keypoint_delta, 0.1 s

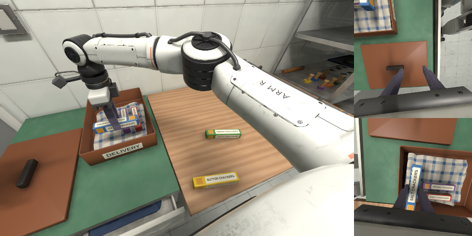R -231 364 348, 1 100 -1, -31 1 95, 31. L -463 315 110, 0 100 0, 43 0 -90, 66. Base. Head -25 44. Camera 497, 0 70 72, 100 0 0

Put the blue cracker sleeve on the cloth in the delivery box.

R487501502501500507499500497 L500500500500499500500499500 B500500500
